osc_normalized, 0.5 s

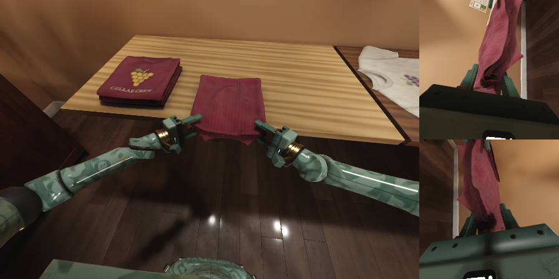R 577 -121 13, 69 72 -9, 13 0 99, 47. L 588 88 11, 66 -75 -7, -12 0 -99, 47. Base. Head 6 53. Camera 198 7 436, 60 6 -80, 10 -99 0

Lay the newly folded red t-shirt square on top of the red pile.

[-0.012, 0.001, 0.000, 0.000, 0.000, 0.000, 0.39, -0.005, 0.006, 0.003, 0.000, 0.000, 0.000, 0.38, 0.000, 0.000, 0.000, 0.000, 0.000]
